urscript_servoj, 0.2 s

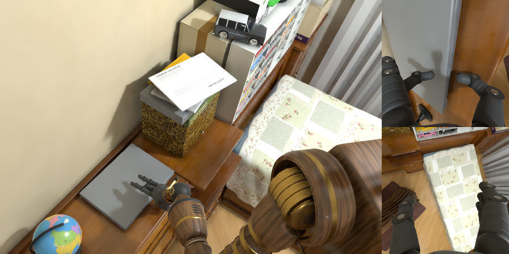R joints 27 102 136 -79 82 -79, 417 -366 621, 43 2 -90, 51 -83 23, 126, tips 0 -75 145, 23 74 147, 0 74 147, -23 74 147. L joints -15 26 89 -2 -52 56, 430 497 37, 40 37 -84, -61 -57 -55, 40, tips 0 30 129, 23 -99 132, 0 -28 130, -23 -102 129. Torso joints 888. Camera -180 607 1291, 59 -22 -78, -22 -97 11
servoj([0.4771, 1.7889, 2.3661, -1.3842, 1.4246, -1.3843]) # right
rq_move(0) # right
set_thumb([0.000, -0.075, 0.145]) # right
set_index([0.023, 0.074, 0.147]) # right
set_middle([0.000, 0.074, 0.147]) # right
set_ring([-0.023, 0.074, 0.147]) # right
servoj([-0.2639, 0.4571, 1.5590, -0.0282, -0.9110, 0.9732]) # left
rq_move(174) # left
set_thumb([0.000, 0.030, 0.129]) # left
set_index([0.023, -0.099, 0.132]) # left
set_middle([0.000, -0.028, 0.130]) # left
set_ring([-0.023, -0.102, 0.129]) # left
set_torso([0.888])

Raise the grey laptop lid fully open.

servoj([0.4715, 1.8046, 2.3678, -1.3770, 1.4077, -1.3848]) # right
servoj([-0.2562, 0.4556, 1.5454, -0.0274, -0.9041, 0.9704]) # left
rq_move(175) # left
set_index([0.023, -0.103, 0.129]) # left
set_ring([-0.023, -0.103, 0.129]) # left
